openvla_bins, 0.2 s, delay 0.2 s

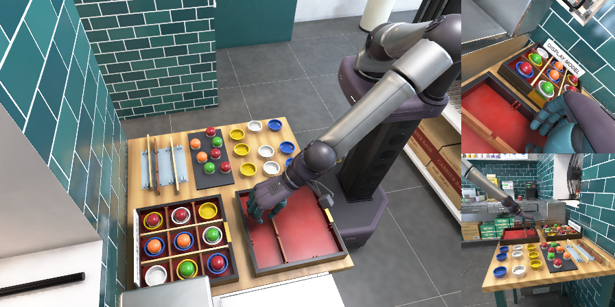R 96 175 852, -7 66 75, -95 19 -26, 19, tips 15 30 124, 21 64 125, 4 64 125, -12 64 121, -27 66 109. Base. Camera 831, 0 -64 -77

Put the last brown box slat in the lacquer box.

96 112 141 126 125 134 34 128 132 128 128 125 128 128 127 128 128 126 128 128 126 128 128 128 128
